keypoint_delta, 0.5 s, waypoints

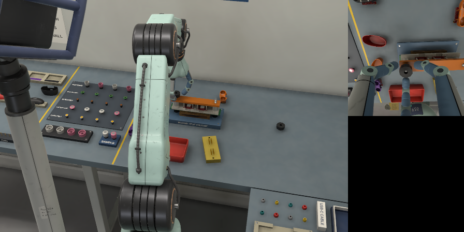R -13 896 1178, 0 100 0, 71 0 -71, 40, tips 0 -27 146, 24 14 147, -24 14 146. Base. Camera 1002, -1 65 76, 100 2 0

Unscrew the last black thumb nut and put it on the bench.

R500500500532500516466500483t500500500i500500500m500500500 B500500500
